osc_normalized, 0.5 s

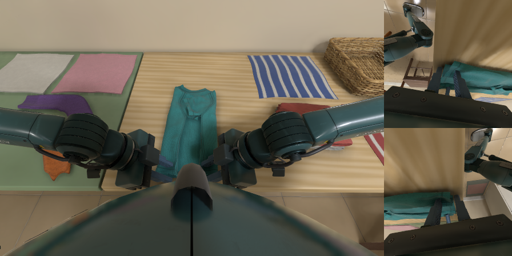R 291 -38 18, 8 54 -84, -99 -1 -11, 29. L 291 62 18, 10 -53 -84, 99 1 12, 27. Base. Head 0 52. Camera 104 0 427, 62 0 -79, 0 -100 0

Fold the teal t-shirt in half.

[0.036, 0.002, 0.000, -0.009, 0.009, 0.003, 0.70, 0.036, -0.001, -0.002, -0.007, -0.003, 0.009, 0.70, 0.000, 0.000, 0.000, 0.000, 0.000]
